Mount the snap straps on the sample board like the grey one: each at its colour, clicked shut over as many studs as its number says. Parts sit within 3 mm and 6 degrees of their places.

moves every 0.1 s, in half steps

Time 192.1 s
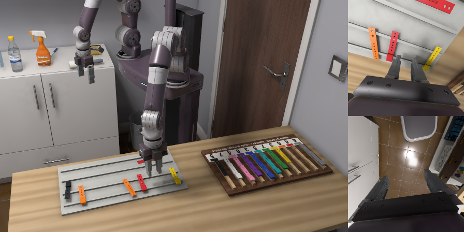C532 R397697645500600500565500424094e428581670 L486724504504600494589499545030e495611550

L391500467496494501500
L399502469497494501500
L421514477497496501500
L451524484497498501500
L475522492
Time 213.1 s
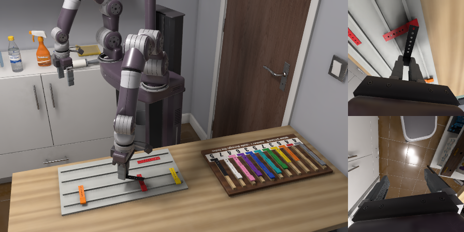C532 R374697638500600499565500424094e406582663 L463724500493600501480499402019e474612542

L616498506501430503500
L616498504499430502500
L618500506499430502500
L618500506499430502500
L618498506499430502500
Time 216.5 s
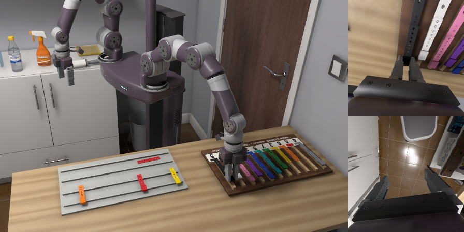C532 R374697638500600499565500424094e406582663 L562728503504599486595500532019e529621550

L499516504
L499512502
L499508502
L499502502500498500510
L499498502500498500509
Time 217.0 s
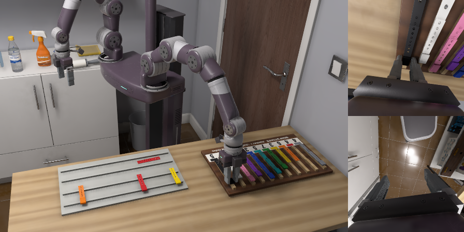C532 R374697638500600499565500424094e406582663 L562731503504599487595500532029e529624549

L499498502500500500500
hold
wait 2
L497488501
L496478505
L493480523506500502500
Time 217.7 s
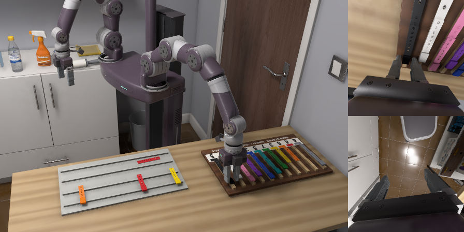C532 R374697638500600499565500424094e406582663 L562729504504599487595500532028e529622550

L487488542511500504481
L483496551515500505500
L483502551515502505500
L487506540511502504500
L490506526508500502500
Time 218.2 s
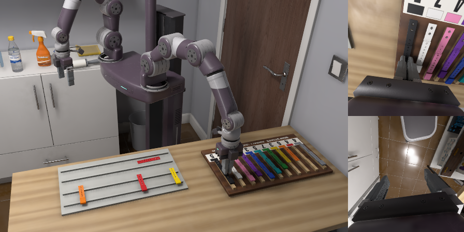C532 R374697638500600499565500424094e406582663 L559728515501600497595500531008e528619552

L493506515
L498506506
L499512502
L499516502
L497520503
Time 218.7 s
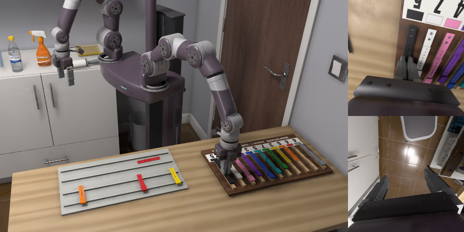C532 R374697638500600499565500424094e406582663 L558731516500600499595500531008e529620552

L497524503
L497528503
hold
hold
L497514503
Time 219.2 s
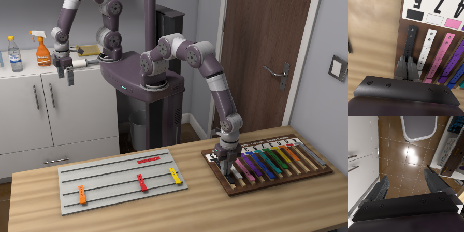C532 R374697638500600499565499424094e406582663 L558731516501600499595500531008e529621551

L493496502501500503524
L481476500
L465458493498500499500
L434458483
L405472476498500499500
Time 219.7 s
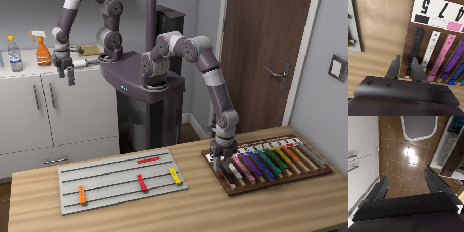C532 R375696638500600499565500424094e406582663 L551725515500600499595500531032e523614552

L393490472498500499500
L390498469
L390500469497500501500
L390498471
L390498471497500501500
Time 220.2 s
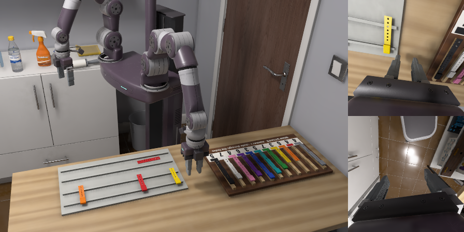C532 R374697638500600500565500424094e406582663 L523724507501600498595500532032e507610547

L388498470
L388498470496500501500
L390498471
L390500471
L390500471497502501500
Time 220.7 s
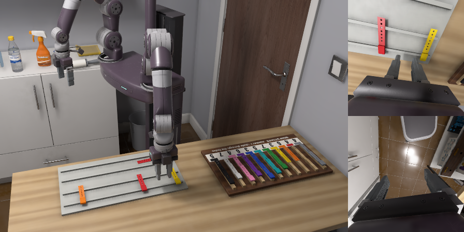C532 R374697638500600500565500424094e406582663 L495724499502600496595499532032e490610543

L390498469
L390498471497500501500
L390498471497500501500
L390498471
L390498471497500501500
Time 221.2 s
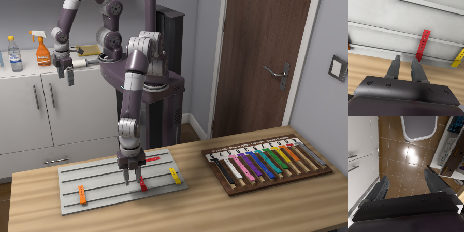C532 R374697638500600500565500424094e406582663 L466724491503600495595499531032e473614540

L390498471
L392498471496500501500
L392498471
L393498472
L400500472497500501500
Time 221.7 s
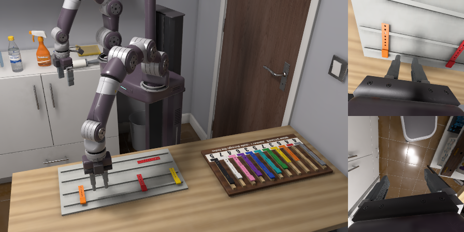C532 R374697638500600499565500424094e407582663 L438724483503600493595499532032e457624538

L417506477
L440512485
L469514492
L490510497
L500504500
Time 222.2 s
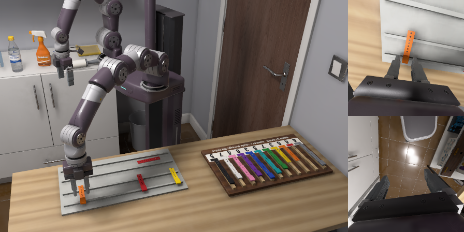C532 R374697638500600499565500424094e407582663 L425727479503600492595499532032e450633537

hold
hold
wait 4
L503498503
hold
hold
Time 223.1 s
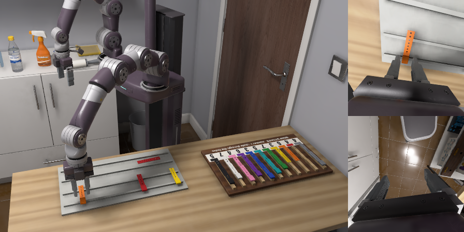C532 R374697638500600499565500424094e407582663 L425727479503600492595500531032e450633537

hold
L504508493
L507520485
L506526487
L502522492
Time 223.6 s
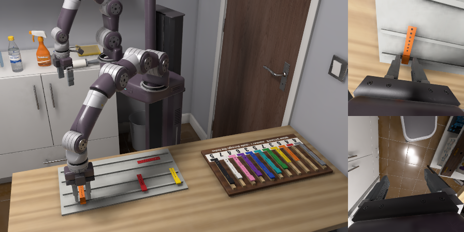C532 R374697638500600499565500424094e407582663 L426732477503600492595500532032e451638535

L501514498497500501500
L501508503
hold
hold
hold
L499498502500500500468
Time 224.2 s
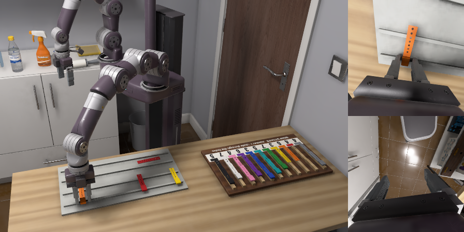C532 R374697638500600499565500424094e407582663 L427733476503600491595500532032e451639535

hold
hold
hold
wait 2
L501480503
L505464504
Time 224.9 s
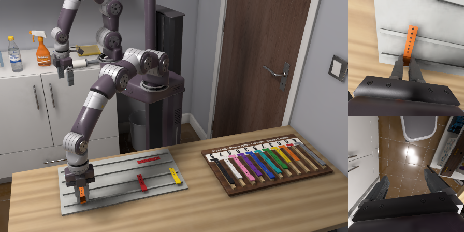C532 R374697638500600500565500424094e407582663 L426731476503600491595500532019e451639535

L521450507
L541448511
L568464518
L591486523
L607498526
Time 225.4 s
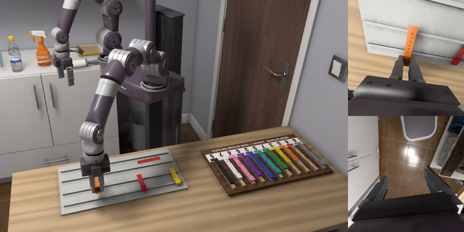C532 R374697638500600499565500424094e407582663 L442723480502600491595501532019e459624537

L613498526
L613498526
L613498528
L615498529501500498500
L615498529
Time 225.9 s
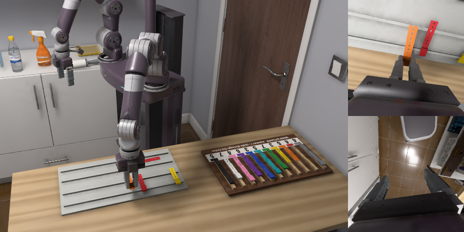C532 R374697638500600499565500424094e406582663 L472723487502600491595501531019e475615539

L613500528
L615500529
L615500529
L613498528
L613498528
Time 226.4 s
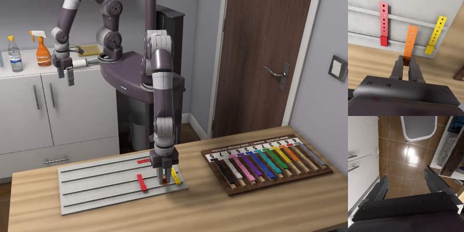C532 R374697638500600499565500424094e406582663 L501724494501600491595501531019e492612542

L615498529
L615498529
L615498529
L615498529
L615498529501500496500
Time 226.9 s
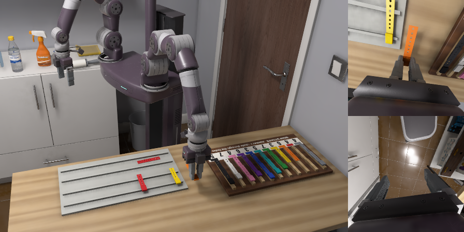C532 R374697638500600499565500424094e406582663 L530724501501600491595502531019e509612546

L615498529
L615498527
L613498526
L613498528
L613498528
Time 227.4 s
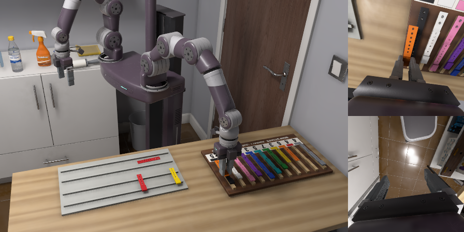C532 R374697638500600499565500424094e406582663 L559724508502600492595501531019e525617551

L615498529
L613500528
L607500526
L588498522
L566498517
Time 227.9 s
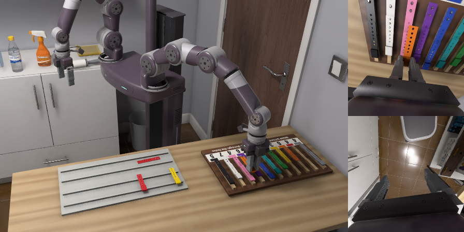C532 R375696638500600499565500424094e406582663 L585724514502600492595501531019e540627556

L541498511
L522498505
hold
hold
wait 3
L496498501
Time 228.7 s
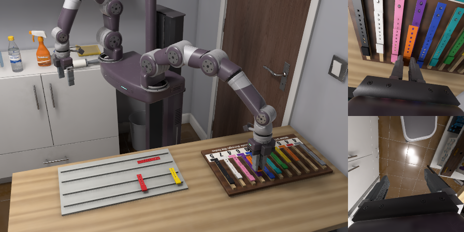C532 R374697638500600499565500424094e406582663 L590724514502600492595500531019e542630557

hold
hold
hold
B497501500
B488505500
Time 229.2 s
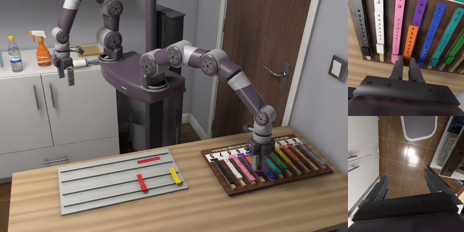C532 R375697638500600500565500424094e407582663 L590724515503600492595500531019e543630557

B475510500
B462515500
B452519500
B445522500
B442524501
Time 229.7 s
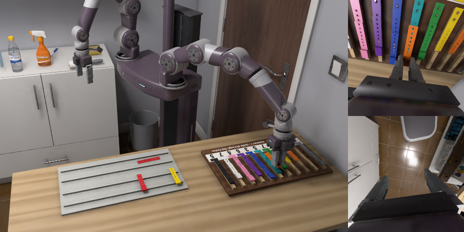C532 R399696646500600499565500424094e428582671 L614724523502600492595500531019e563630564

B442524501
B446522500
B452519500
L496496501 B461515500
B473511500
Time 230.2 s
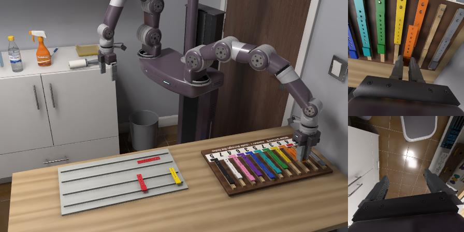C532 R425696655499600499565500424094e455582679 L640724532502600491595501531019e591630573

B487506500
hold
hold
hold
hold
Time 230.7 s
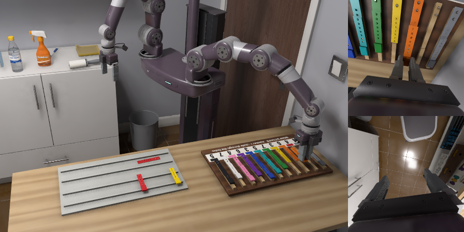C532 R426697655500600499565500424094e458582680 L641724532503600492595500531019e594630574

hold
hold
hold
hold
hold
